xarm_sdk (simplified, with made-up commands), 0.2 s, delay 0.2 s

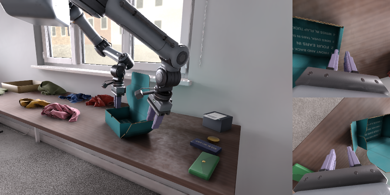R 462 -260 132, -12 37 -92, -29 87 39, 38. L 330 128 92, -2 6 -100, -32 95 6, 21. Base. Camera 306 -902 387, 19 96 -23, 98 -18 4
right.set_servo_cartesian([461.9, -260.5, 132.5, 156.9, 0.0, -161.7])
right.set_gripper_position(344)
left.set_servo_cartesian([329.8, 128.3, 91.9, 176.5, -0.1, -161.3])
left.set_gripper_position(193)
base.move(0.0, 0.0, 0.0)

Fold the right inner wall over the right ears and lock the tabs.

right.set_servo_cartesian([450.9, -225.8, 77.2, 149.9, -0.2, -161.1])
left.set_servo_cartesian([327.8, 130.1, 84.7, 176.0, -0.1, -161.2])
left.set_gripper_position(196)
base.move(0.1, -0.1, 0.0)
